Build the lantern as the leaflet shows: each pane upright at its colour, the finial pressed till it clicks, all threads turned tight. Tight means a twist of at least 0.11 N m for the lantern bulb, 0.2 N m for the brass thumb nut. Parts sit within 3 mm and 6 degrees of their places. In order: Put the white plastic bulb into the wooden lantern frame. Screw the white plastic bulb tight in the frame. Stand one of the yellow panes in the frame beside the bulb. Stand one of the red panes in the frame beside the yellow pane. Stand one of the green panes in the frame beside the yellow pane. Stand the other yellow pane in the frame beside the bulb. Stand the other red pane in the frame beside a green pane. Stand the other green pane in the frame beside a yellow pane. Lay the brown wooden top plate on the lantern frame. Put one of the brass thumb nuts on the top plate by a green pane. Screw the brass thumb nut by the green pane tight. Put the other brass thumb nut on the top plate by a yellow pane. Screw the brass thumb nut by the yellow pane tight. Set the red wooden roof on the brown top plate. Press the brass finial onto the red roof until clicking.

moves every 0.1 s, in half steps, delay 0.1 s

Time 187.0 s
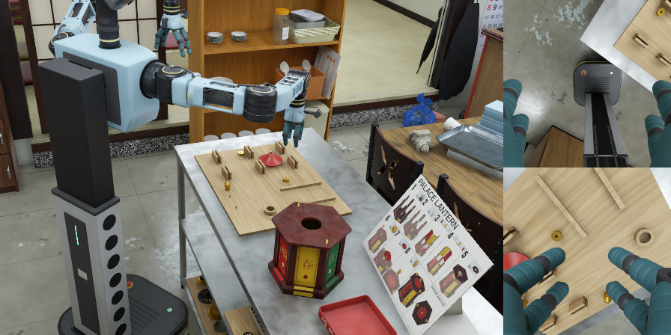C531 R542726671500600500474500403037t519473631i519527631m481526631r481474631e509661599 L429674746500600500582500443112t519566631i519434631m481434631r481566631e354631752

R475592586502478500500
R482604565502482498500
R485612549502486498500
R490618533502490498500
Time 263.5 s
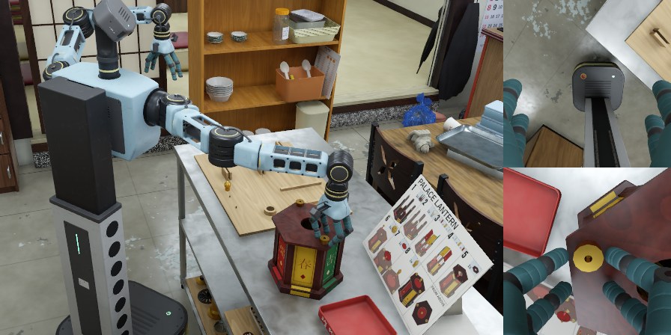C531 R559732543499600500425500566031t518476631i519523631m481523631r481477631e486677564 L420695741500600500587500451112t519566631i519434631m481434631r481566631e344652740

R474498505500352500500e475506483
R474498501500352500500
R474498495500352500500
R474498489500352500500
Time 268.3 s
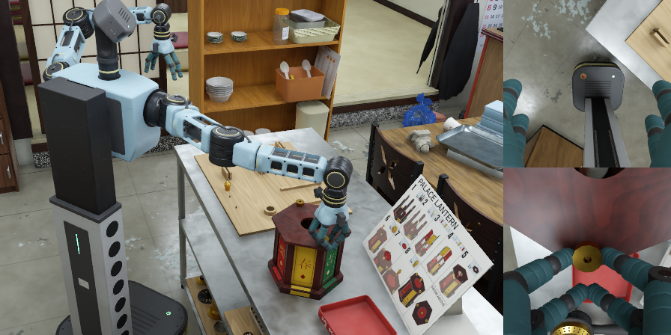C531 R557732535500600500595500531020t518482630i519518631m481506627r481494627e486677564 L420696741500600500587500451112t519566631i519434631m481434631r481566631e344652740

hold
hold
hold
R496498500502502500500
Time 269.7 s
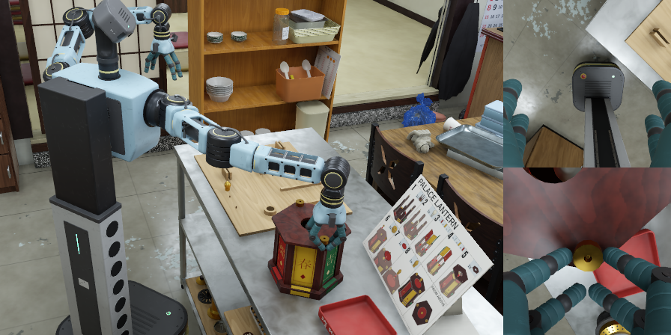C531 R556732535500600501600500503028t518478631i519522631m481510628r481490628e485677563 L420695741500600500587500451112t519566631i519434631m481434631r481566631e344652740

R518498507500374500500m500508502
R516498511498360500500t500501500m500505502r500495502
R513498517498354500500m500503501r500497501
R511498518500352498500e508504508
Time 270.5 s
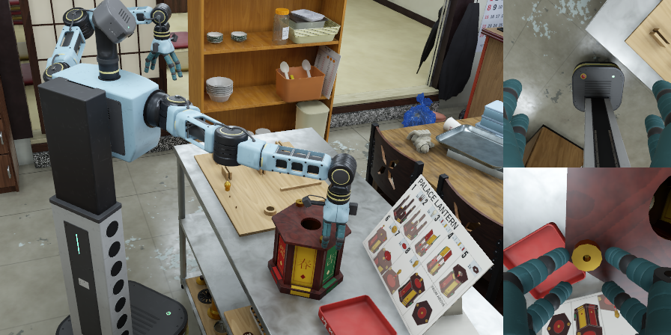C531 R561732539500600500503500600031t519477631i519524631m481522631r481477631e489677566 L420695741500600500587500451112t519566631i519434631m481434631r481566631e344653740

R487498522500350500500
R481498517500352500500
R477498513500352500500
R476498509500352500500
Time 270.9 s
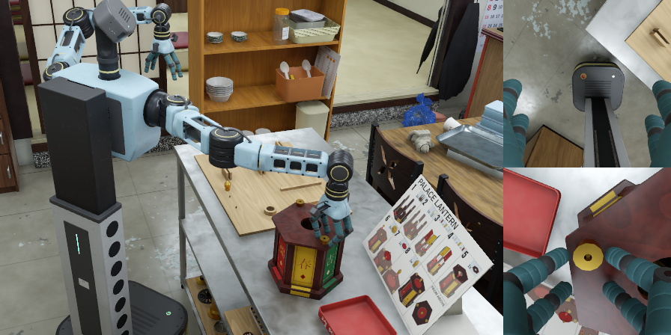C531 R560732543499600500426500567031t519477631i519524631m481523631r481477631e486677564 L420696741500600500587500451112t519566631i519434631m481434631r481566631e344652740

R474498505500350500500e471502483
R474498501500350500500e477510483
R474498495502350500500
R476498489502352500500
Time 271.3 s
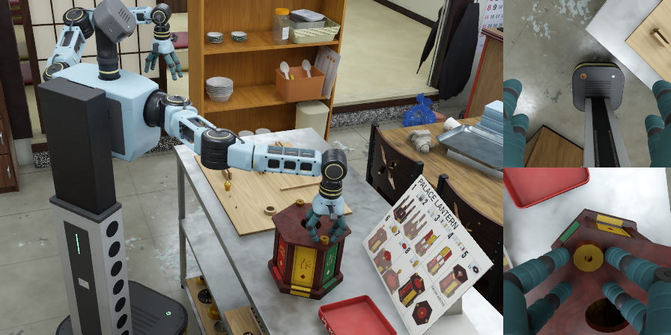C531 R556732544500600499401500487031t519477631i519524631m481523631r481477631e481677561 L420696741500600500587500451112t519566631i519434631m481434631r481566631e344652740

R479500485500352500500
R481498481500352500500e488506494
R485498479500350500500
R489498478500350500500
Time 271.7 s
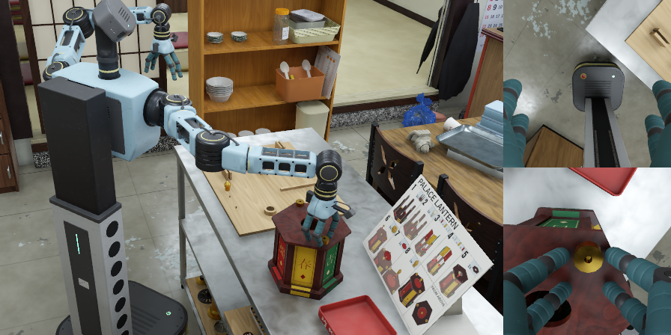C531 R553732542500600500444500417031t519477631i519524631m481523631r481477631e478678559 L420696741500600500587500451112t519566631i519434631m481434631r481566631e344652740

R495498476500350500500
R501498476500350500500
R505498476500354500500e516506511
R507498480500366500500
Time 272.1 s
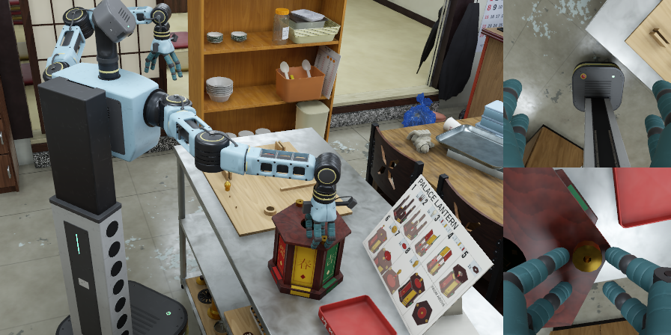C531 R552732538500600500527500404031t519477631i519524631m481523631r481477631e478678559 L420695741500600500587500451112t519566631i519434631m481434631r481566631e344652740

R509500484500388500500t500504500i500495500m500495500r500505500
R504500490500426500500
R502498496t500504500i500495500m500495500r500505500
Rt500501500i500499500m500499500r500501500
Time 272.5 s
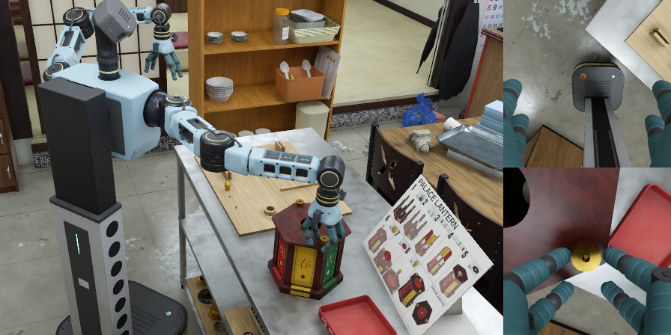C531 R553732536500600500581500441026t519479631i519521631m481520631r481480631e481678561 L420695741500600500587500451112t519566631i519434631m481434631r481566631e344652740

Rt500504499i500494498m500494498r500506498
Rt500509497i500487495m500488495r500513495
R496498500500506498500t500512495i500481492m500482492r500518492
R492498504500532498500m500486494
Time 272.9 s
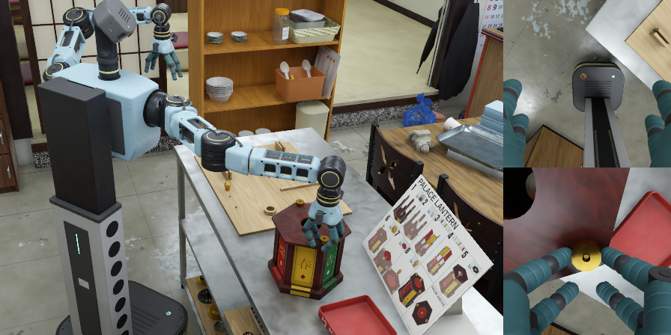C531 R554732536500600500584500446022t519481631i519518631m481514630r481486630e481678561 L420695741500600500587500451112t519566631i519434631m481434631r481566631e344652740

R488498508500564500500t500513496i500481493m500490496r500510496
R486498511500600500500r500507498e482500491
R487498518500626500500e486504491
R489498522500642500500r500507497
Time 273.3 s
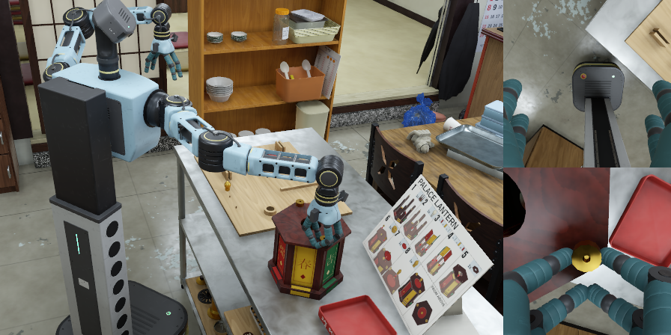C531 R553732537500600500565500424020t518482630i519518631m481506626r481494627e479678560 L420695741500600500587500451112t519566631i519434631m481434631r481566631e344652740

R493498522500648500500
R499498524502648498500
R505498522500648498500e504502500
R509498520500650498500
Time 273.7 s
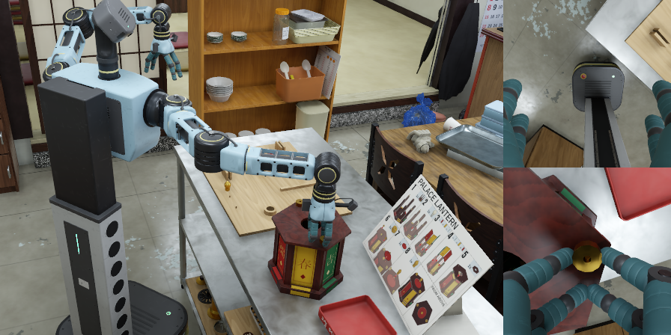C531 R552732540500600500488500401020t518482631i519518631m481506627r481494627e477678559 L420695741500600500587500451112t519566631i519434631m481434631r481566631e344652740

R513498519502650500500
R517498515502650500500
R520498511500648500500e525498515
R522498505500648500500e527500517
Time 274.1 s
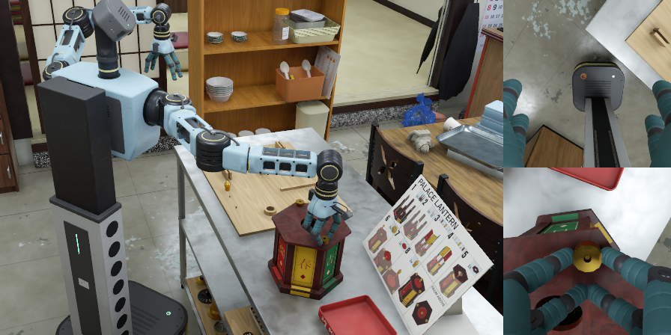C531 R554732543500600500417500444020t518483630i519518631m481506627r481494627e479677560 L420696741500600500587500451112t519566631i519434631m481434631r481566631e344652740

R522498501500650498500e527506515
R522498495500650498500
R520498491500650500500
R519498485500648500500
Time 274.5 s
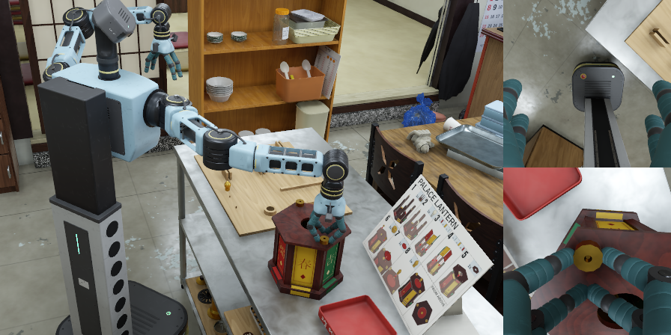C531 R558732544500600500404500527020t518483630i519519631m481506627r481494627e483678562 L420695741500600500587500451112t519566631i519434631m481434631r481566631e344652740

R515498481500648500500
R511498478498648500500t500510496m500494497r500506497
R505498476498650500500e519502517
R501498474498650500500e516508513
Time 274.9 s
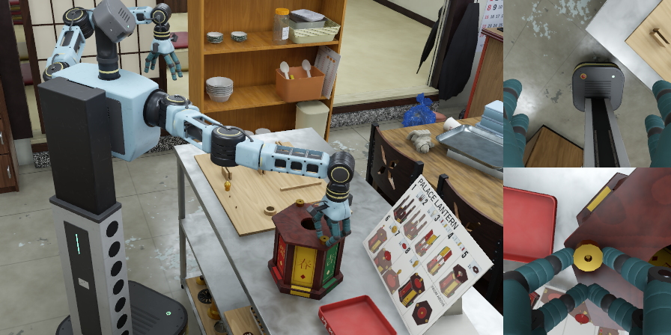C531 R560732541499600501457499590020t518483630i519519631m481506627r481494627e488677566 L420696741500600500587500451112t519566631i519434631m481434631r481566631e344652740

R495498476500648500500e510506506 Le502500500
R491498478500648498500i500479491m500493497r500507497e502500500
R485498479500648500500e494496498
R481498481500650500500e486496491
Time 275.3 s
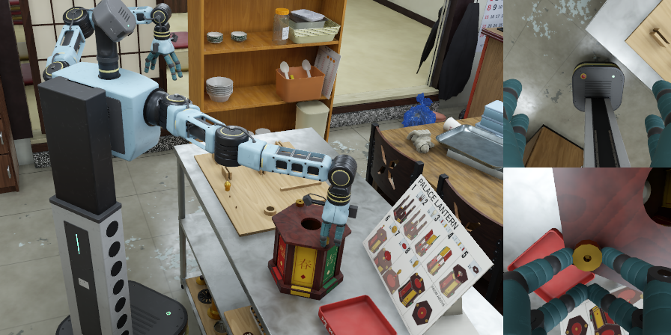C531 R560732538500600501540500592020t518482630i519518631m481506627r481494627e490678567 L420696741500600500587500451112t519566631i519434631m481434631r481566631e344652740

R477498485500648500500e483498483
R476496489500634500500e479496483
R478496493500612500500e477496485
R484496497500574500500e488500490
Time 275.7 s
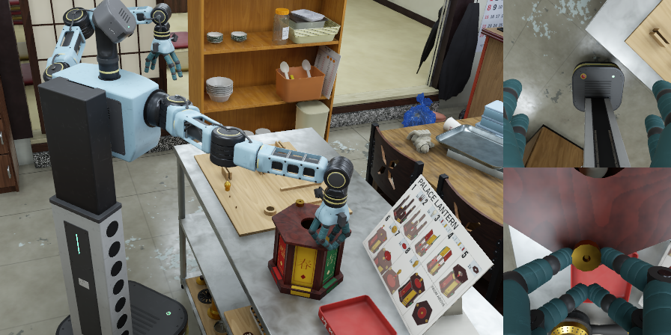C531 R558732535500600500595500532020t518482631i519518631m481506627r481494627e487677565 L420695741500600500587500451112t519566631i519434631m481434631r481566631e344652740

Re494502496
hold
hold
hold
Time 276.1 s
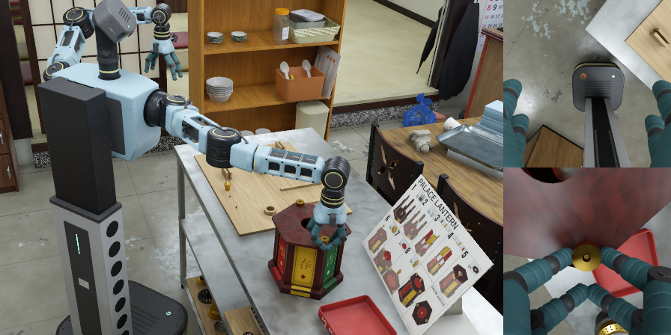C531 R556732535500600500600500500020t518482631i519518631m481506627r481494627e485677563 L420696741500600500587500451112t519566631i519434631m481434631r481566631e344652740

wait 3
R494496498
hold
hold
Rt500509497i500485494m500495497r500505497
Rt500503499i500495498m500498499r500502499
Rt500499500i500501500m500501500r500499500
R496496498500494500500t500497500i500503500m500503500r500497500
R500496498500468500500t500495500i500504500m500505500r500495500
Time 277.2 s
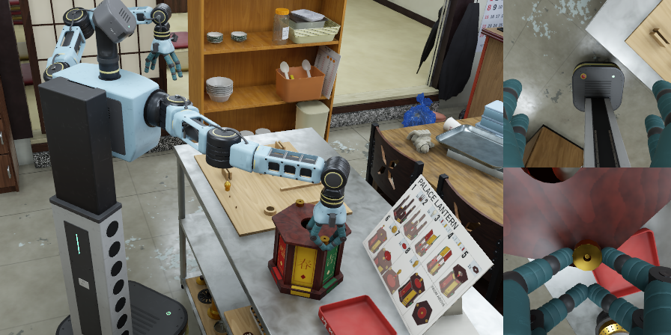C531 R556732535500600500600500500022t518481631i519519631m481507627r481494627e485677563 L420696741500600500587500451112t519566631i519434631m481434631r481566631e344653740

R506496500500436500500
R514498505500400500500t500499500
R518498509500374500500
R518500513500360500500t500501500m500507502r500492502
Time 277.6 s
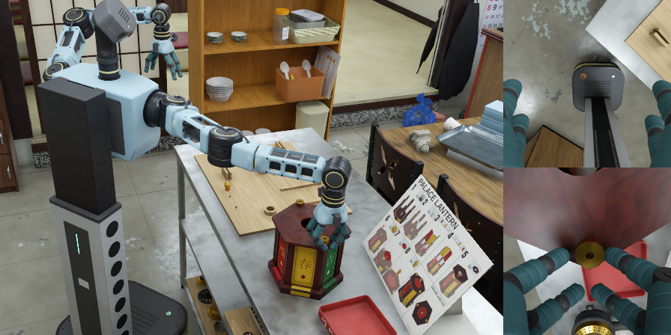C531 R557731535500600500596500529030t518477631i519523631m481512627r481489627e487677564 L420695741500600500587500451112t519566631i519434631m481434631r481566631e344653740

R513500517500354500500t500499500m500509503r500490503
R509498520500352500500m500509503r500490503
R505498522500350500500m500506502r500493502e502504502
R501498524500350500500m500504501e496506496
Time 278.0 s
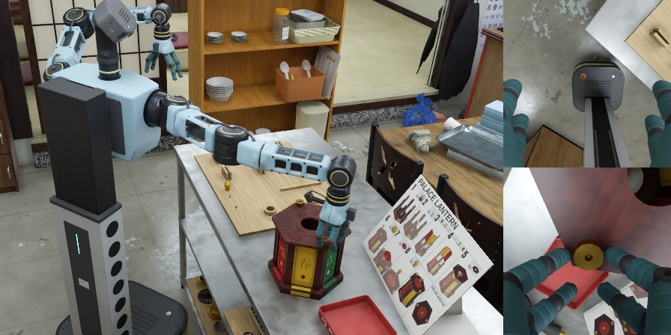C531 R560732537499600500544500590030t518477631i519523631m481519630r481481630e490677567 L420696741500600500587500451112t519566631i519434631m481434631r481566631e344653740

R497498524500352498500e486504489
R491498522500352498500m500502501e481500485
R487498520500352500500e479504485
R481496517500352500500
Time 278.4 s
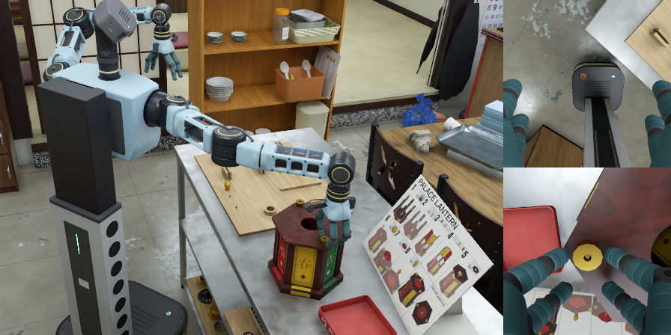C531 R560732541500600500460500592031t518477631i519523631m481522631r481478631e488677565 L420696741500600500587500451112t519566631i519434631m481434631r481566631e344653740

R479498515500350500500r500499500
R476500511500350500500
R474498505500352500500e473504483
R474498501500352500500e475506485
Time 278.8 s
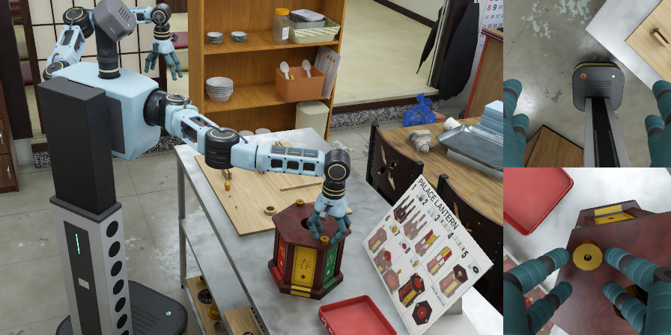C531 R558731544500600499404500530031t518477631i519523631m481523631r481477631e483677562 L420696741500600500587500451112t519566631i519434631m481434631r481566631e344652740

R474498495500352500500e474504487
R474498489500352500500e482502487
R479498485500352500500e482500491
R481498481500350500500e486502493
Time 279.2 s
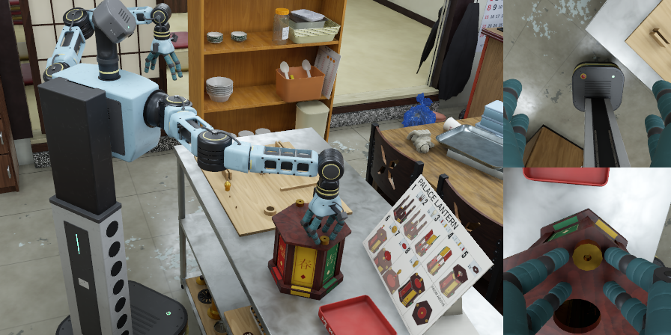C531 R554731544500600499415500447031t518477631i519523631m481523631r481477631e479678559 L420695741500600500587500451112t519566631i519434631m481434631r481566631e344653740

R485500479500350500500e496504496
R491498478500350500500e500502500
R495498476500352500500e508504502
R501498476500352500500e516506507
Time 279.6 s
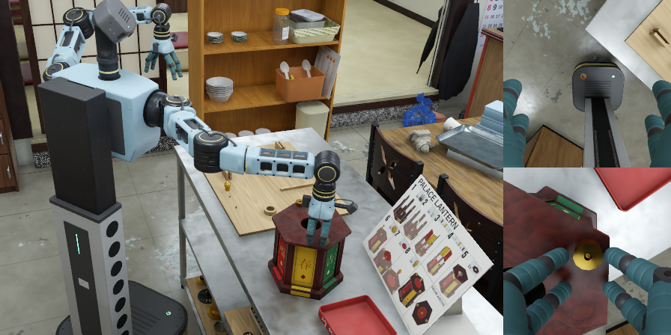C531 R552731540500600500484500401031t518477631i519523631m481523631r481477631e477678559 L420695741500600500587500451112t519566631i519434631m481434631r481566631e344652740

R505498478500354500500e518502511
R509498482500366500500e522502513
R509498486498388500500t500504500i500495500m500495500r500504500
R504498492498426500500
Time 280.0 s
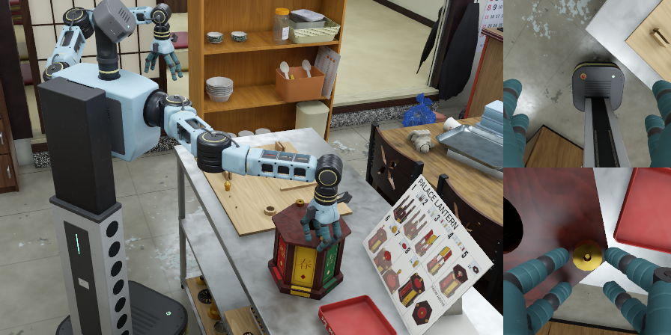C531 R553732537500600500563500422031t518477631i519523631m481523631r481477631e479678560 L420696741500600500587500451112t519566631i519434631m481434631r481566631e344653740

Rm500495500
R498498498t500504500i500498500m500496500r500504500
Rt500499500m500499499r500500501
Rt500504499i500491497m500492497r500507498
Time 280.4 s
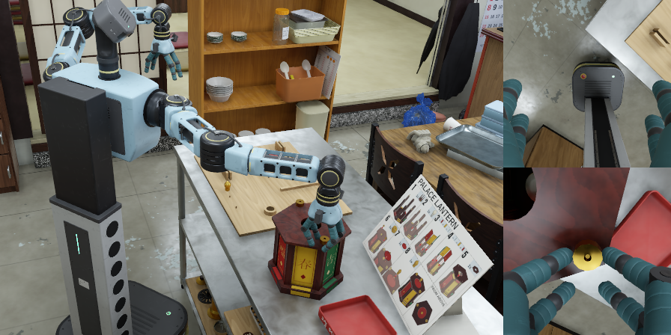C531 R554731536500600500584500446024t518480631i519520631m481518631r481481631e481678561 L420695741500600500587500451112t519566631i519434631m481434631r481566631e344652740

R496498500500506500500t500509497i500484494m500486494r500513495
R492498504502532500500t500512496i500480492m500482493r500518493
R488498508502566500500r500513494
R486498511500602500500t500513495i500479492r500509496
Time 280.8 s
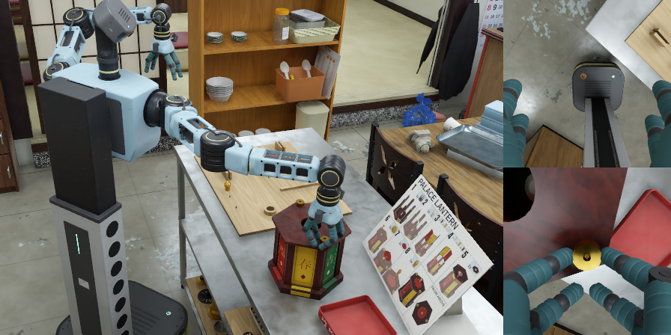C531 R554731536500600500581500442021t518482630i519518631m481507627r481491627e481678561 L420695741500600500587500451112t519566631i519434631m481434631r481566631e344652740

R485498517500626500500t500512496r500507497e480500491
R489498522500640500500m500493497e482504493
R493498524500646498500e486504493
R499498524500648500500e494500500
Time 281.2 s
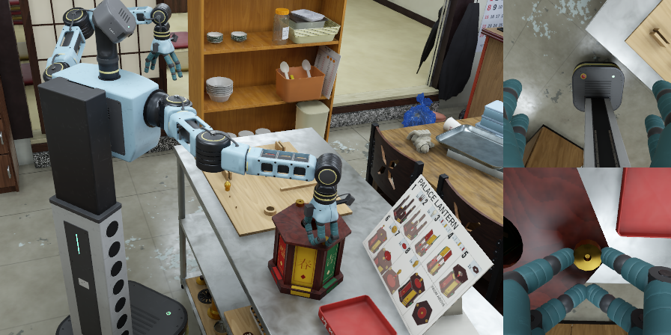C531 R552732538500600500529500404020t518483630i519518631m481505626r481493627e478678559 L420696741500600500587500451112t519566631i519434631m481434631r481566631e344653740

R503498522500648500500e504500502
R507498522502650500500
R513498519500650498500
R515498515500650498500
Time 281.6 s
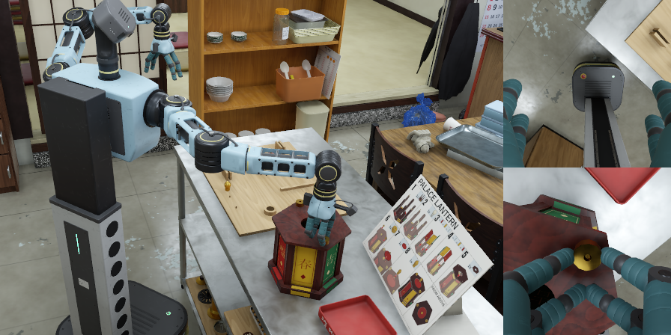C531 R552732542500600500447499415020t518482630i519518631m481505626r481493627e478678559 L420695741500600500587500451112t519566631i519434631m481434631r481566631e344652740

R518498511500648500500e526502513
R520498507502648500500
R522498501500648500500
R522498497500650498500
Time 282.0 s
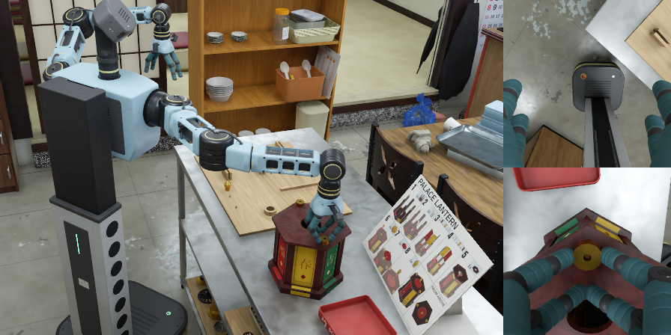C531 R556732544499600500401499484020t518482630i519518631m481505626r481493627e481677561 L420695741500600500587500451112t519566631i519434631m481434631r481566631e344652740

R520498491500650498500
R517498487500650498500e529506517
R513498482500648500500
R511498480500648500500
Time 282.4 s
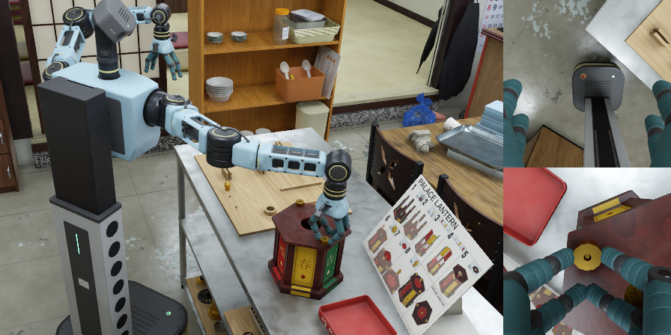C531 R559732543500600500424500565020t518482630i519518631m481505626r481493627e486677564 L420696741500600500587500451112t519566631i519434631m481434631r481566631e344652740

R505498478500648500500
R499498476500648500500
R495498476500650500500
R489498478500650500500e504502502
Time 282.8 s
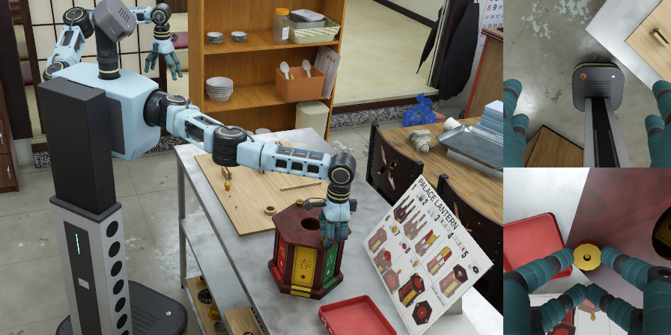C531 R561732540500600500499500600020t518482630i519518631m481505626r481493627e489677566 L420695741500600500587500451112t519566631i519434631m481434631r481566631e344652740

R485498479500650500500e494504496
R481496481500648500500e486500491
R479498485500646500500e480496487
R478498491500632500500e481498485
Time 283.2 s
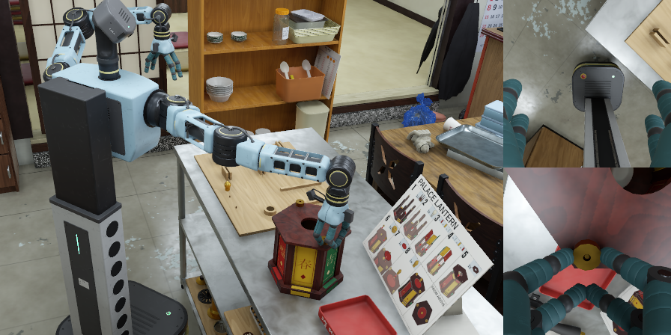C531 R559732536500600501575500566020t518482630i519518631m481505626r481493627e489677566 L420695741500600500587500451112t519566631i519434631m481434631r481566631e344653740

R478498495500612500500e479498485
R484496497500574500500e490500490
R490496500500540500500
hold
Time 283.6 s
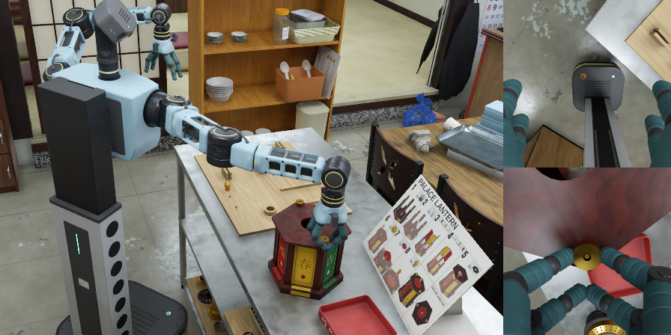C531 R556732535500600500600500505020t518482630i519518631m481505626r481493627e485677563 L420696741500600500587500451112t519566631i519434631m481434631r481566631e344653740

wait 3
Rt500506498i500489497m500497499r500504499
Rt500501500i500501500m500499500r500499500
Rt500498500i500502500m500502500r500498500
R498498498500494500500t500496500i500504500m500504500r500496500
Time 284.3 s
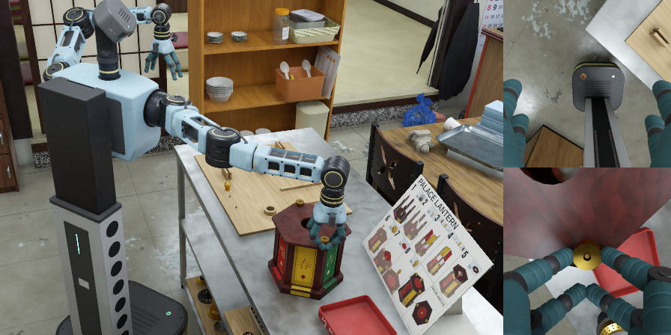C531 R556731535500600500600500499022t518481631i519520631m481505627r481492628e484677563 L420695741500600500587500451112t519566631i519434631m481434631r481566631e344652740

R502498498500466500500t500496500i500503500m500505500r500496500
R508500500500434500500
R514500505500398500500t500499500m500510502r500492502
R516500509500372500500m500511503r500491502
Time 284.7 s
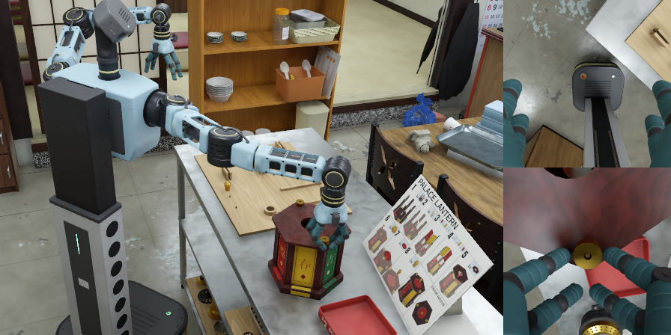C531 R557731535500600500598500522029t518477631i519523631m481510627r481488628e486677564 L420695741500600500587500451112t519566631i519434631m481434631r481566631e344652740

R516498511500358500500m500511503r500491502
R513498515500352500500r500494502
R509498518500350500500m500504502r500496502e512508508
R505498522500348500500t500499500m500503501
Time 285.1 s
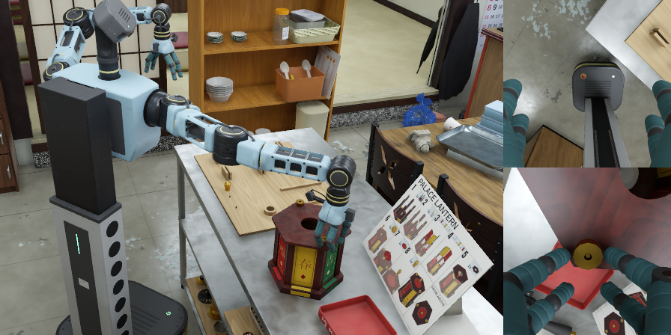C531 R560731537500600500552500585030t518477631i519523632m481521630r481479630e489677567 L420696741500600500587500451112t519566631i519434631m481434631r481566631e344652740

R501498524500348500500
R495498522500350500500
R491498522500350500500
R485498521500350498500e477500481
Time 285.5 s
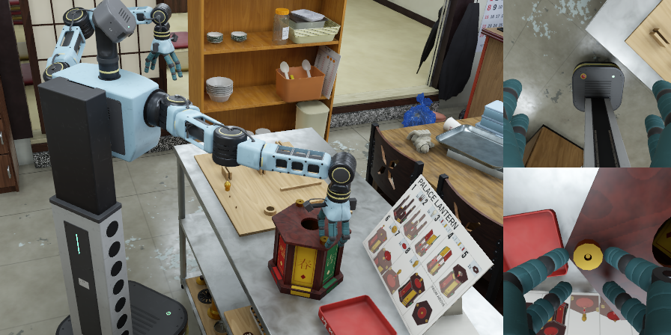C531 R561731541499600500468500595030t518476631i519523632m481523631r481477631e489677566 L420695741500600500587500451112t519566631i519434631m481434631r481566631e344652740

R481498517500348498500e473506479
R477498515500348500500e471504481
R476500509500350500500e471502483
R474500503500350500500e475504483
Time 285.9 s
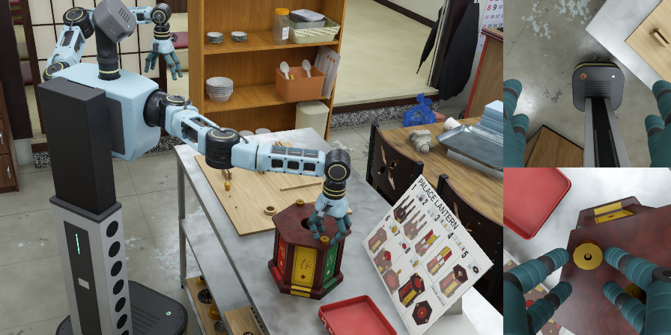C531 R558731544500600499407500537031t518476631i519523632m481523631r481477631e484677563 L420695741500600500587500451112t519566631i519434631m481434631r481566631e344652740

R472498499500350500500e477504483
R472498495500348500500e475504485
R474500489500350500500e476500489
R479498485500350500500e484504491
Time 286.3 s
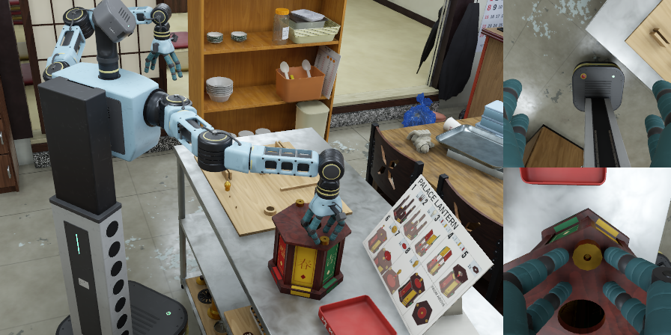C531 R554732544500600499412500453031t518476631i519523632m481523631r481477631e479678560 L420696741500600500587500451112t519566631i519434631m481434631r481566631e344652740

R483498479500350500500
R487498477500352500500
R491500478500366500500
R493498482500386500500t500505500i500494500m500494500r500505500
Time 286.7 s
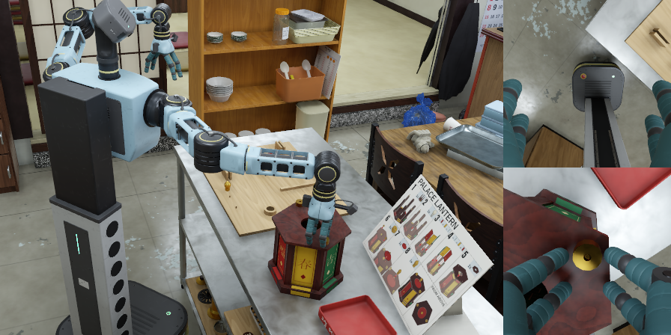C531 R552732541500600500478500402031t518476631i519523632m481523631r481477631e477678559 L420695741500600500587500451112t519566631i519434631m481434631r481566631e344652740

R496498488500424500500t500510500m500490500
Rt500507500i500494500m500495500r500505500
Rt500499500i500499499m500495500r500505500
Rt500501500i500497499m500499500r500501500
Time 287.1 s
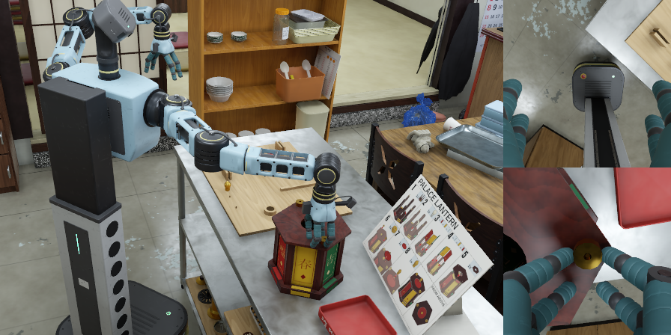C531 R551732539500600500520500402022t518482631i519520632m481516631r481482631e477677559 L420696741500600500587500451112t519566631i519434631m481434631r481566631e344652740

Rt500518492i500472487m500476488r500524488
Rt500533481i500454468m500458469r500542469
R496498500500502500500t500540472i500448452m500454455r500547455
R496498500500506500500t500537476i500450456m500464466r500537466
